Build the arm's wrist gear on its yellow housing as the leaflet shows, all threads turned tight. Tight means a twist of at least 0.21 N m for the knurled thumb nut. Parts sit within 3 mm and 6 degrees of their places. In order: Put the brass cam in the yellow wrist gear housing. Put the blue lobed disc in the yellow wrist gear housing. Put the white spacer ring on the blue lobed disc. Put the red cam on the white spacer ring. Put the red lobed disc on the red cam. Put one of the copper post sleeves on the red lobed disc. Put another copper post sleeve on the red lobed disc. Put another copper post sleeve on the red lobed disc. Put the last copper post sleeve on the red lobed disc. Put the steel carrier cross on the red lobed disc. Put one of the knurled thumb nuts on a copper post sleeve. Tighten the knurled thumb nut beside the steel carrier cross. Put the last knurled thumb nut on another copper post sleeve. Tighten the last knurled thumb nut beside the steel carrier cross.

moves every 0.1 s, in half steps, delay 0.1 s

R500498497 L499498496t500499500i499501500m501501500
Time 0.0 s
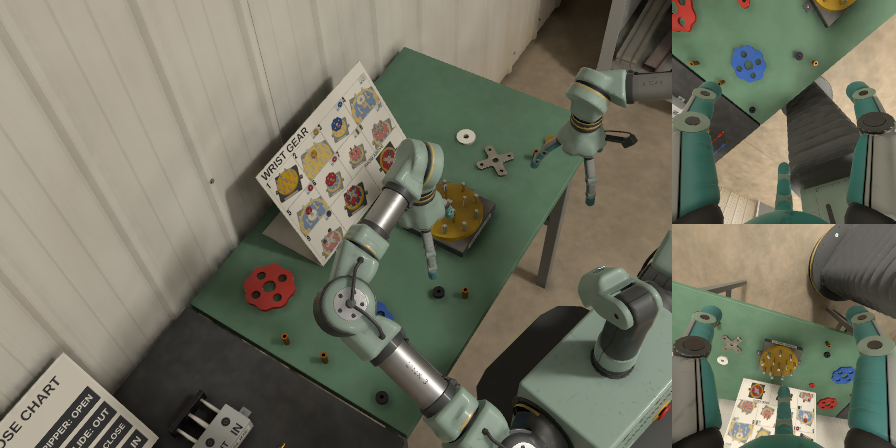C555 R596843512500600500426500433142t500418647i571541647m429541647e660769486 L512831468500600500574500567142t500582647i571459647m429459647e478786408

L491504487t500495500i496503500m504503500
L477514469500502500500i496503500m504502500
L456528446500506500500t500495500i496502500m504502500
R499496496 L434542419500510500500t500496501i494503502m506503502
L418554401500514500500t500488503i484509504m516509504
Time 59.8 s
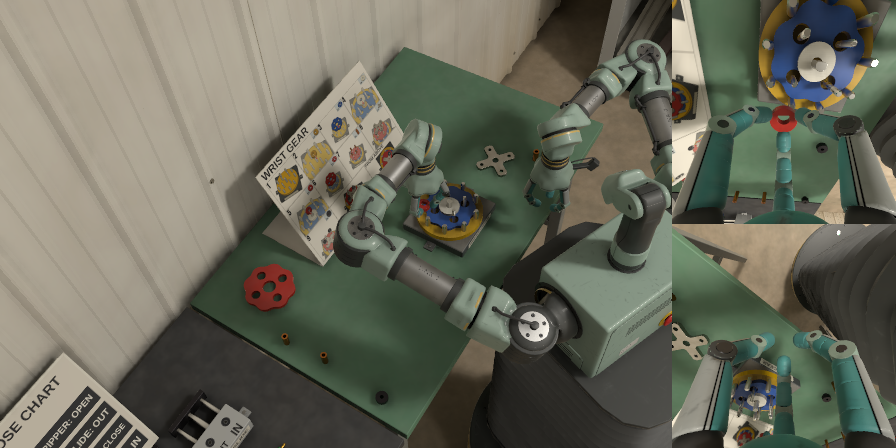C555 R588888525500600499457500410026t500479647i518510646m482510647e641832571 L522888532500600500600500501027t500523646i521488647m485491644e487826473

L567514526501518499500e534520550
L535520512
hold
Li490509495
hold
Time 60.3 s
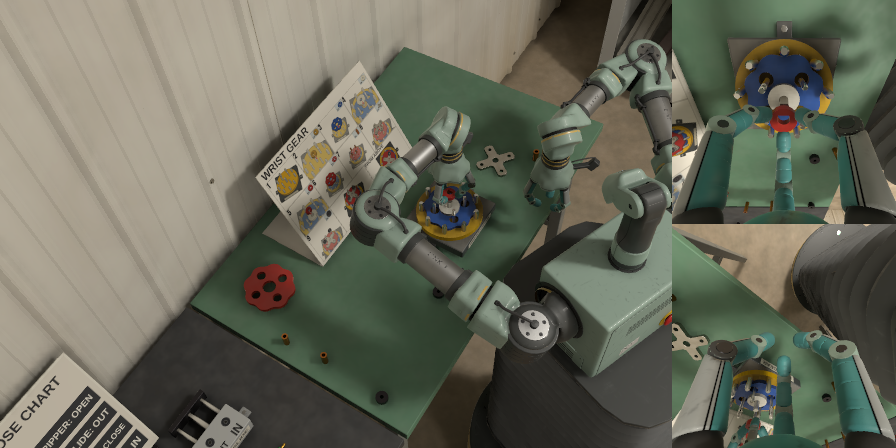C555 R588888525500600499457499410026t500479647i518510646m482510647e641832571 L533890536500600500600500491027t500523646i521488647m485491644e491829480

hold
Lm502503499
hold
hold
hold
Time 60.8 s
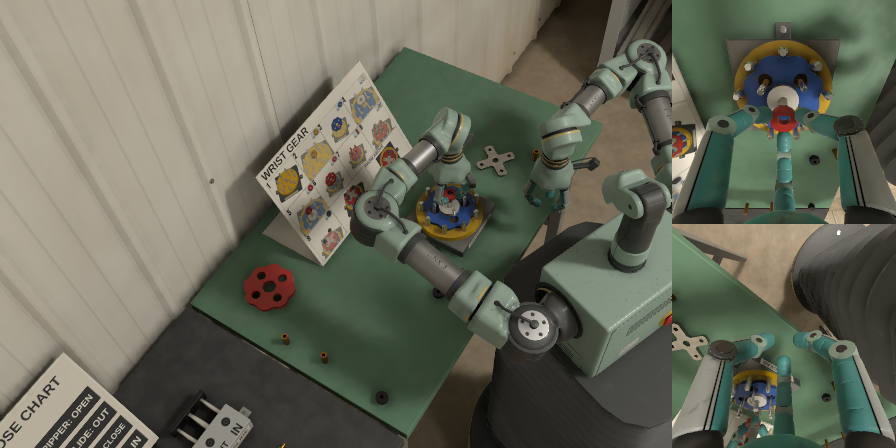C555 R588888525500600499457499410026t500479647i518510646m482510647e641832571 L533890536500600500600500491027t500523646i521488646m484491645e491829480

L497498497
hold
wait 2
L499514496501500499500
L499528496504500496500
L499534496
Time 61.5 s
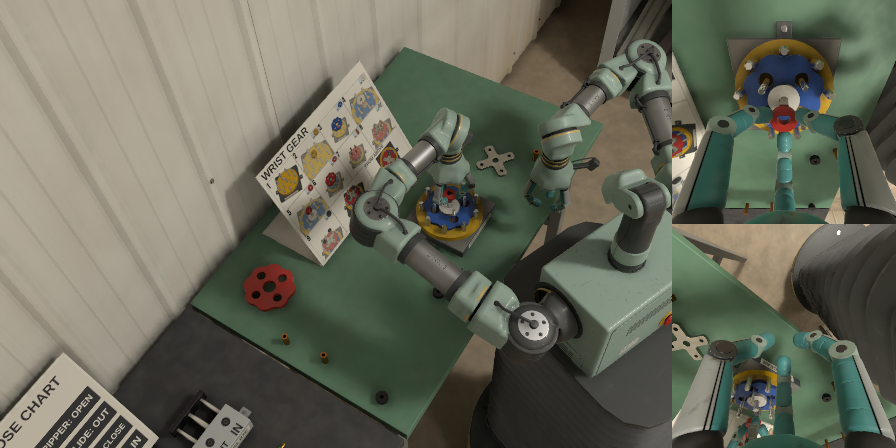C555 R589888525500600499457499410026t500479647i518510646m482510647e641832571 L532891536501600501600500491027t500523646i521488646m484491645e490830479

L499528496
L500520497503500500500
hold
L501506499
L500502497
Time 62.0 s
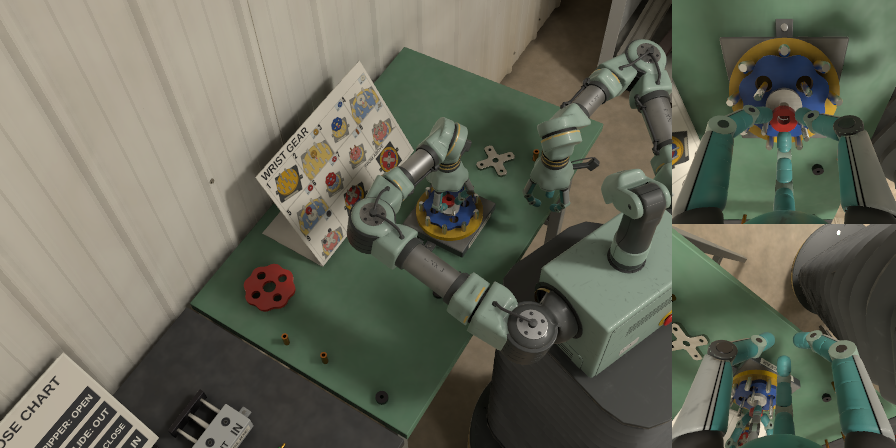C555 R588888525500600499457499410026t500479647i518510646m482510647e641832571 L532896536502600503600499491027t500523647i521488646m484491645e489834479

L500500497
hold
hold
L500508497
L500516497
L500522497
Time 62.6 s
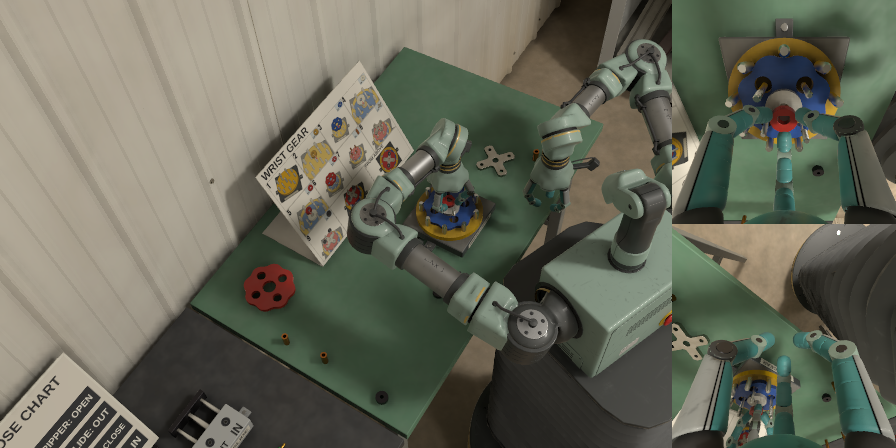C555 R589888525500600499457499410026t500479647i518510646m482510647e641832571 L532897536502600503600499491027t500523647i521488646m484491645e489834479

L500520497
L500516497
L500510497t500493497i493507496m502501499
Lt500498499i498502499m501500500
Lt500501500i501500500m499500500
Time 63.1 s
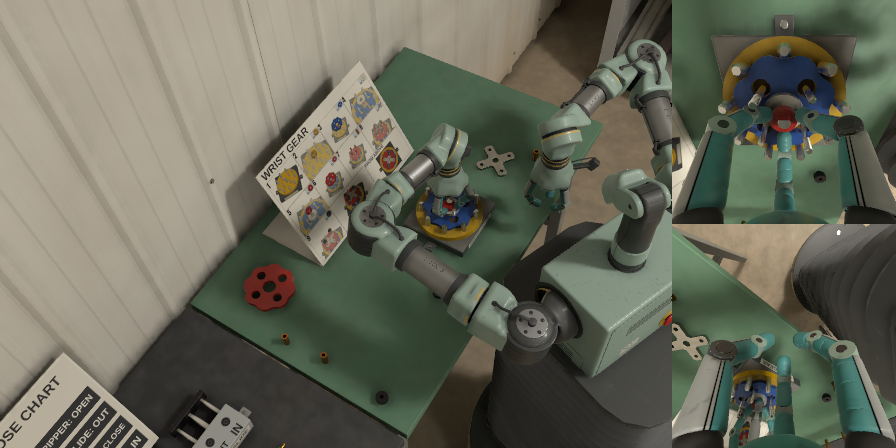C555 R589888525500600499457499410026t500479647i518510646m482510647e641832571 L532901536502600503600499491027t500523646i521488646m484491645e489836479

Lt500502500i502499500m498499500
Lt500503500i503499500m497498500
Lt500503500i503499500m497498500
Lt500503500i503499500
hold
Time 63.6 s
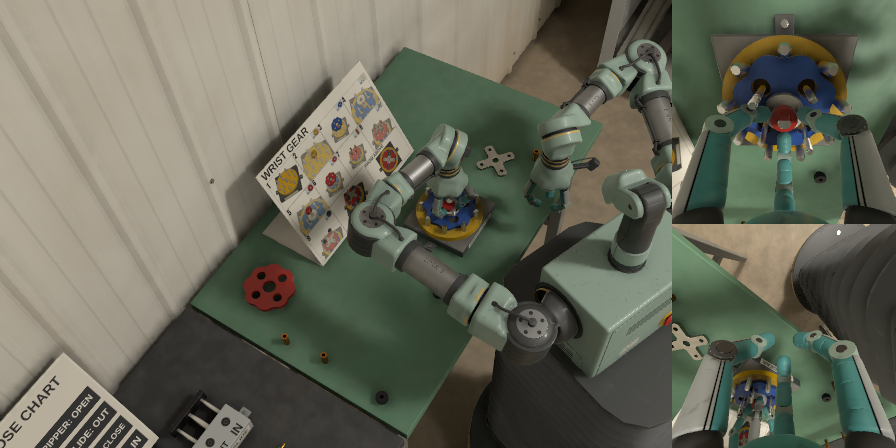C555 R588888525500600499457499410026t500479647i518510646m482510647e641832571 L532901536502600503600499491034t500527646i523487646m481489645e488837479

Lt500502500i502498500
Li502498501
L501496499t500499500i503498501
Lt500499500
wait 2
L500478497i501500501
L500458497
L500434497i498501500m497499500
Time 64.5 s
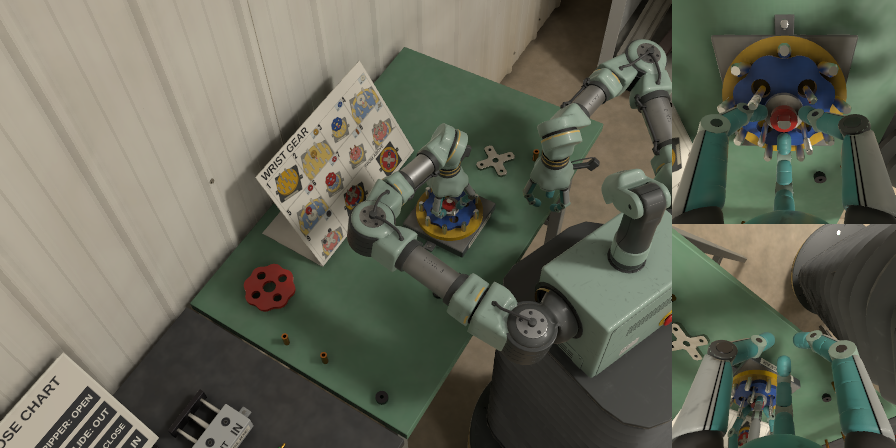C555 R588888525500600499457499410026t500479647i518510646m482510647e641832571 L532900536502600503600499491038t500528646i527485647m481489645e489835479

L499424493t500505500i501499499m493496501
L487436465500498500500t500513500i509494499m485491501
L472454431500496500500t500520501i517490500m480488502
L453476394500494500500t500524500i522487500m476486501
L435490370499492499500t500526500i523486500m475486500
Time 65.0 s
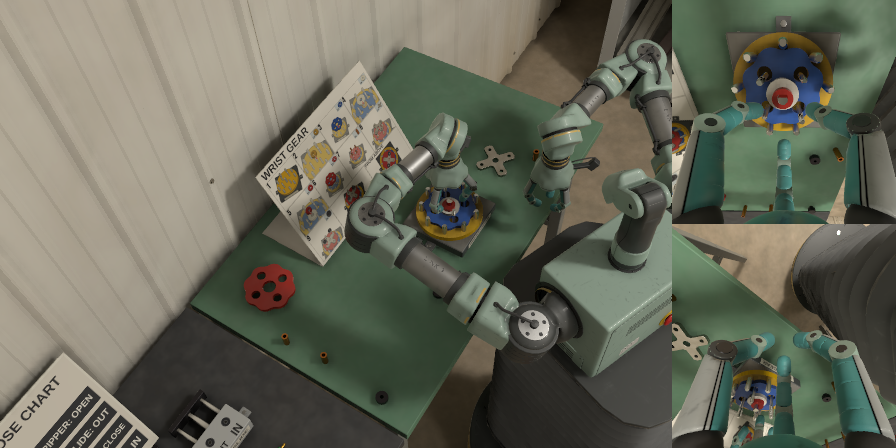C555 R589888525500600499457499410026t500479647i518510646m482510647e641832571 L530889530501600503600499492069t500544647i537479647m464479647e485828471

L422500358497490500500t500524500i524486500m475486500
L412506356497488500500t500518500i518490500m482489500
L402510362497486500500t500511499m490494499
L394512369497486500500
L384514378497484500500
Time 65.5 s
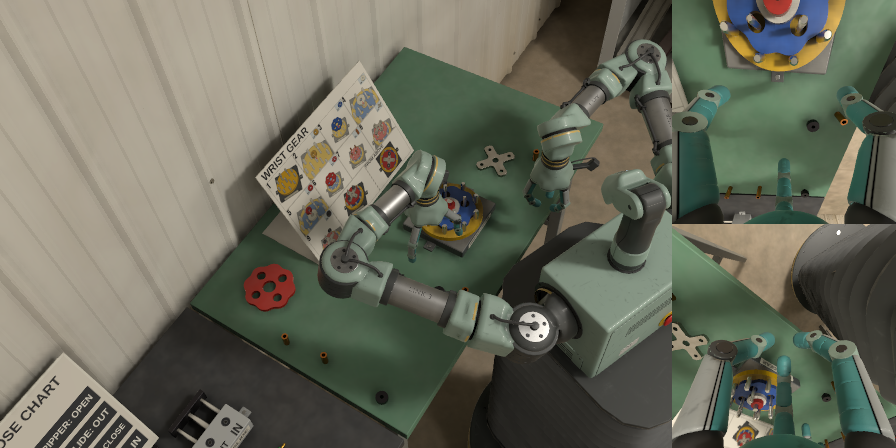C555 R588888525500600499457499410026t500479647i518510646m482510647e641832571 L514889504501600503600499500134t500574647i565463647m435463647e471830442

L376514388499484501500t500501500
L367516402499482501500
L358518415499484501500
L350520434499482501500
L345520449497484503500
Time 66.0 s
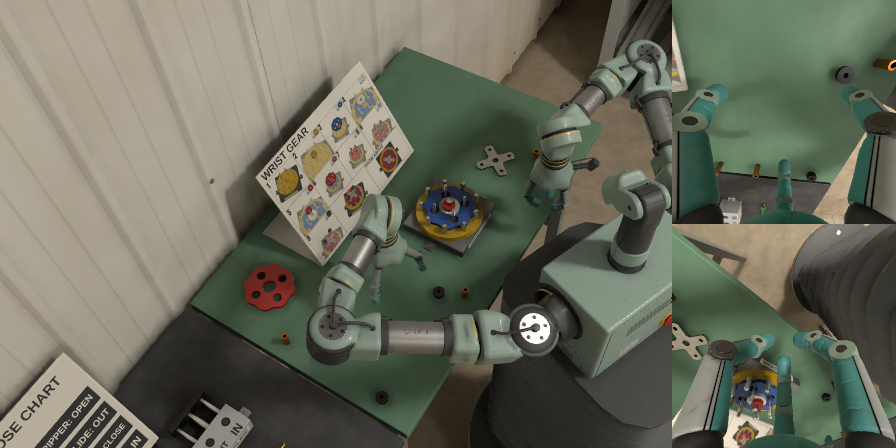C555 R588888524500600499457500410026t500479647i518510646m482510647e641832571 L488893484501600502599498511135t500576646i566462647m435462646e468835413

L341520469497484503500
L338520485497484503500
L337522505499484501500
L338522524499484501500
L341522542500486503500
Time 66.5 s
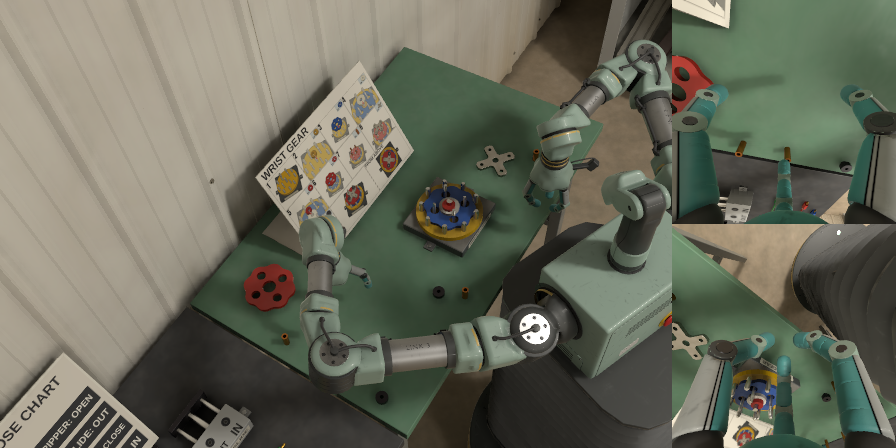C555 R588888525500600499457500410026t500479647i518510646m482510647e641832571 L457897479502600501598498522135t500576646i566462647m435462646e468838410

L347520555498486504500
L365518563498490504500
L385516567500492503500
L408516562500494503500
L431516555
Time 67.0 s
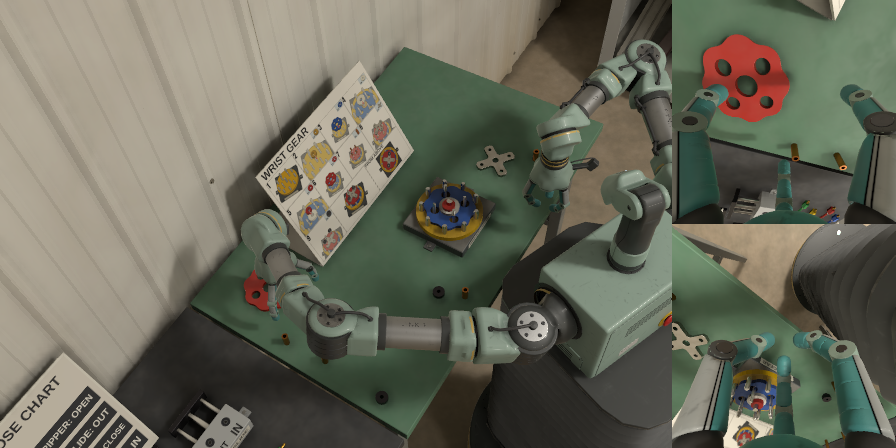C555 R588888525500600499457500410026t500479647i518510646m482510647e641832571 L428902489502600500596498529135t500576646i566462647m435462646e468839433

L456512540501496504500
L478506526
hold
hold
hold
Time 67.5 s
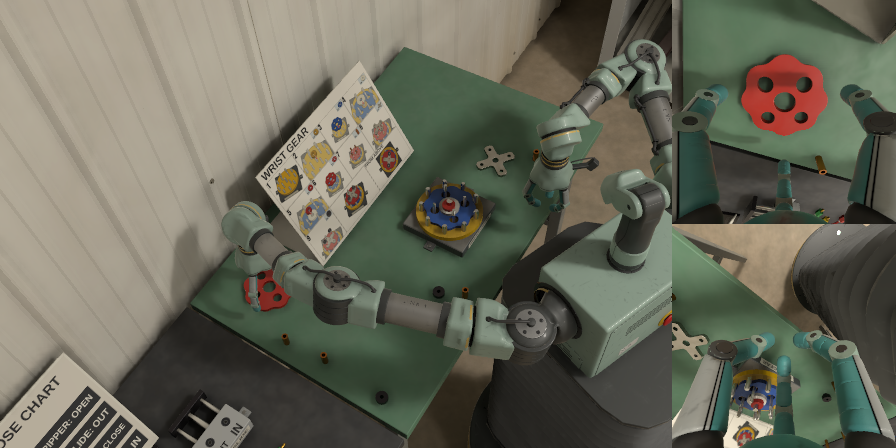C555 R588888525500600499457500410026t500479647i518510646m482510647e641832571 L420904495500600500595500531135t500576646i566462647m435462646e471841445

hold
hold
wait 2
L509496498
L510496499
hold
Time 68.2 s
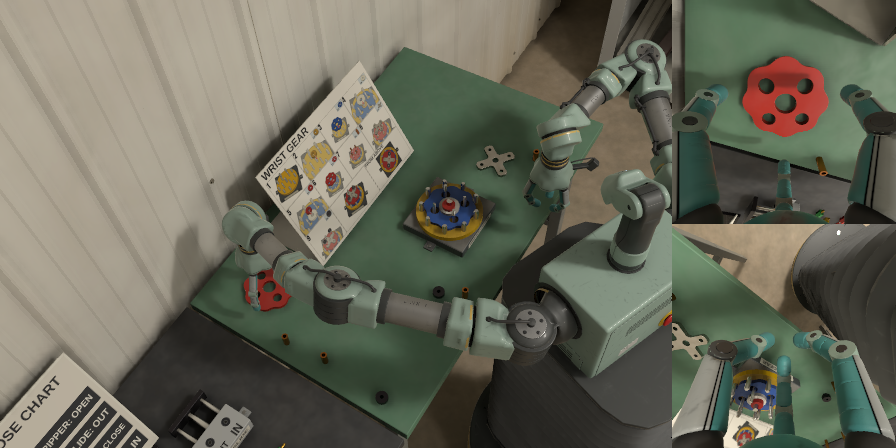C555 R588888525500600499457500410026t500479647i518510646m482510647e641832571 L420904495500600500595500531135t500576646i566462647m435462646e470841444

hold
hold
L504510499
L506524500
L506542500
L506550500
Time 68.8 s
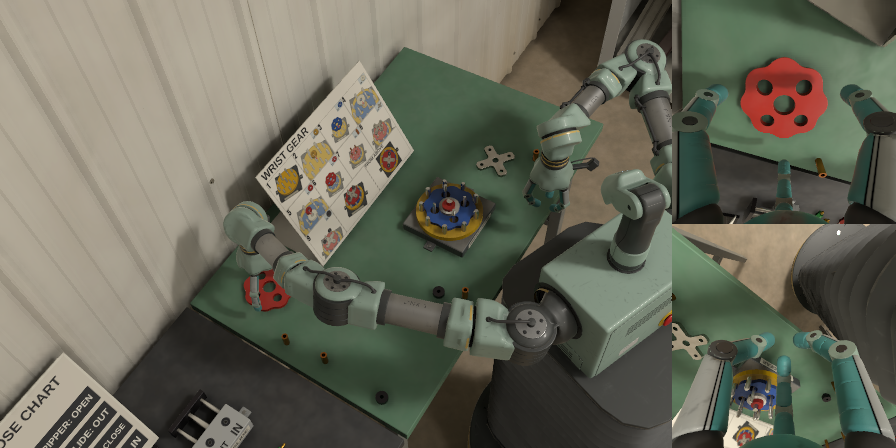C555 R588888525500600499457500410026t500479647i518510646m482510647e641832571 L421907495500600500595500531135t500576646i566462647m435462646e470843444

L506546500
L504536499
L504522499
L504514499
L504506499500502500500
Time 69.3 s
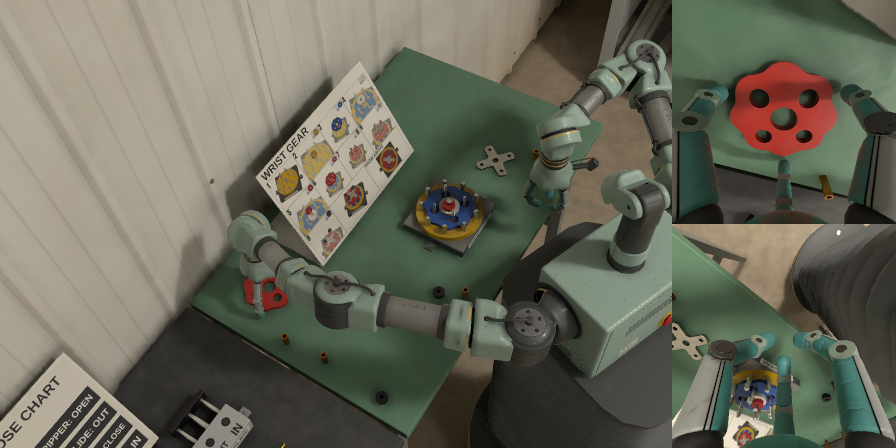C555 R588888525500600499457500410026t500479647i518510646m482510647e641832571 L421915496500600500595500532135t500576646i566462647m435462646e470847445

hold
hold
Lt500495500i497501499m504502500
Lt500487500i491505499m511506500
Li490505500
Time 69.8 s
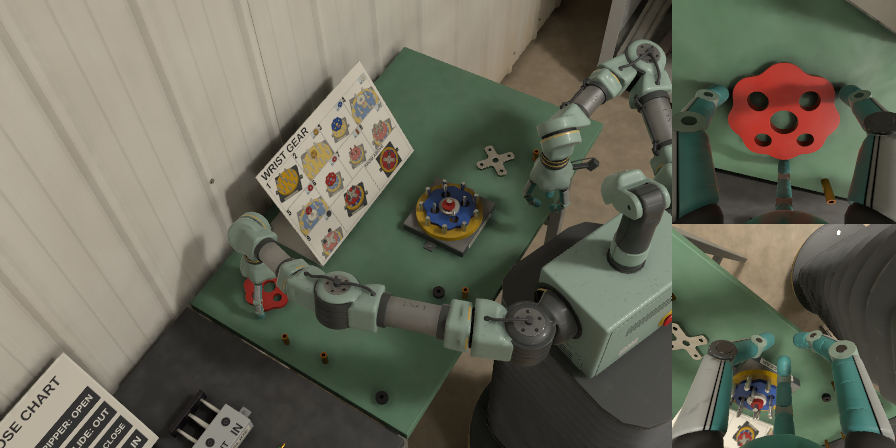C555 R588888525500600499457500410026t500479647i518510646m482510647e641832571 L421916496500600500595500531125t500570647i562464647m439465647e470847445

Lt500500501i498501501m503502501
Lt500497502i492505503m508505503
Lt500489502i483511503m518511503
Lt500484501i477514501m524514501
hold
Lt500485501
Lm521512500
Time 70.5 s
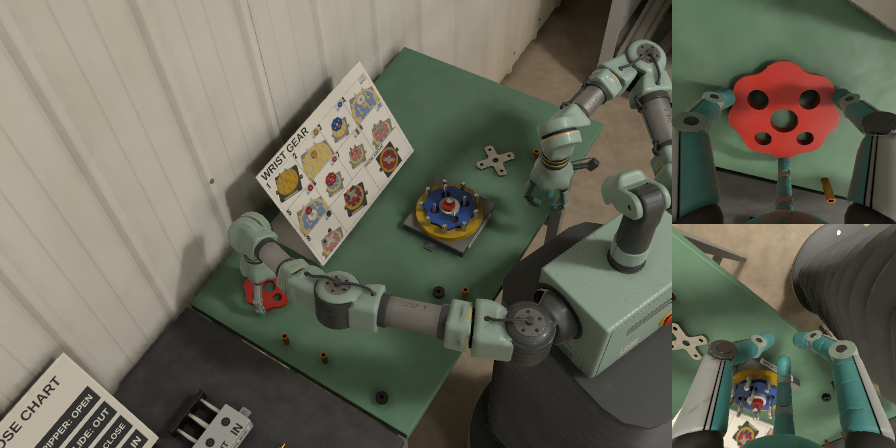C555 R588888525500600499457500410026t500479647i518510646m482510647e641832571 L421915496500600500595500531116t500567648i558466648m443468648e470847445

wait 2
L504488499
L510474496
L529464482
L551458461500502500500
L578458446500504500500
L599462437500506500500
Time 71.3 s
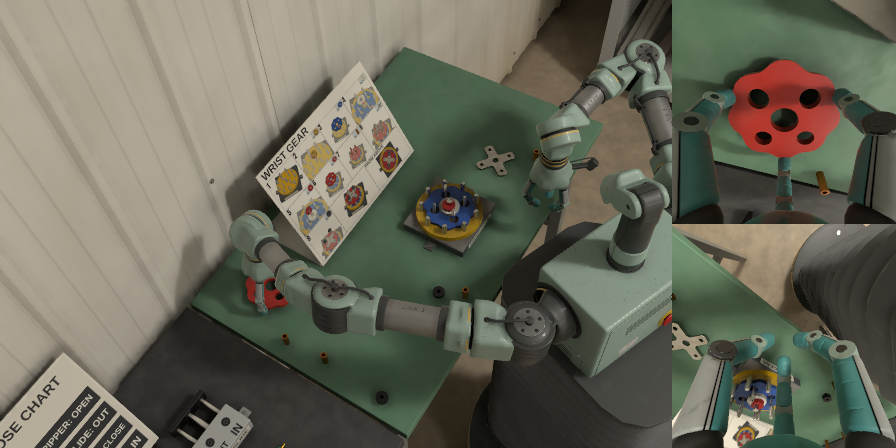C555 R588888525500600499457499410026t500479647i518510646m482510647e641832571 L425911493500600500595500530116t500567648i558467648m444468648e468843434

L616464435500508500500
L635466437500510500500
L648464443501512499500
L661464454500514497500
L666462468500516497500
